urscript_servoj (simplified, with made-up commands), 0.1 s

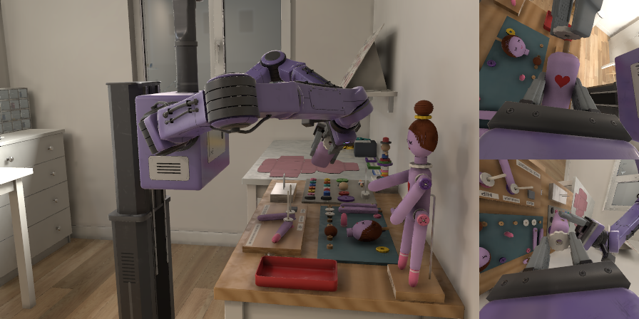R joints 113 47 71 104 -4 -63 25, 451 -14 255, -21 82 -53, -29 46 84, 39. L joints 137 41 39 110 13 -61 132, 430 60 208, -23 -73 -64, -93 -2 36, 51. Torso joints 679. Base. Camera 451 -1228 438, -20 96 -19, 98 20 -2
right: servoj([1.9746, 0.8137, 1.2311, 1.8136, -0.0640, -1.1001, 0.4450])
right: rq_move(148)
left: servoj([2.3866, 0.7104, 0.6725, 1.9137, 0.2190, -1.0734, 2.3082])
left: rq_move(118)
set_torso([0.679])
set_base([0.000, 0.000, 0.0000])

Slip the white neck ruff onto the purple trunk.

right: servoj([1.9724, 0.8074, 1.2282, 1.8257, -0.0718, -1.0790, 0.4408])
right: rq_move(255)
left: rq_move(144)
set_base([0.000, 0.000, 0.0003])
